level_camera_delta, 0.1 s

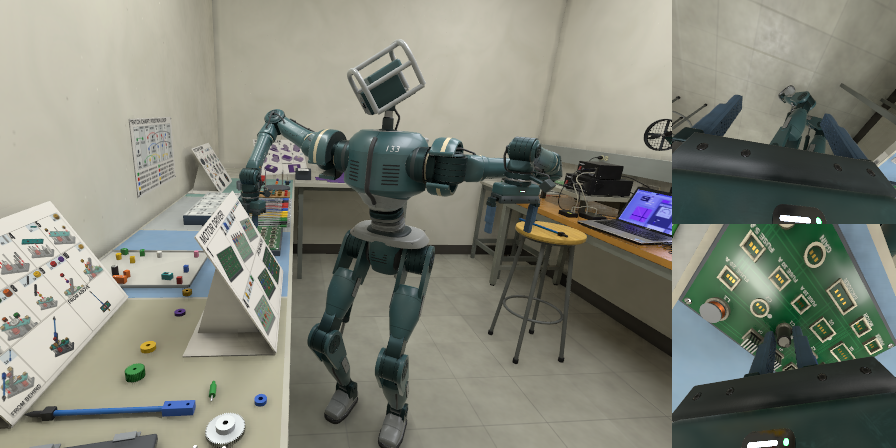R -309 450 1351, 0 100 0, 92 0 -40, 24. L 478 276 941, -1 100 0, -98 -1 -20, 110. Base. Camera 500, 1 29 96, 100 -5 0

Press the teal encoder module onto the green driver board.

R500486500 L500500500 B500500500
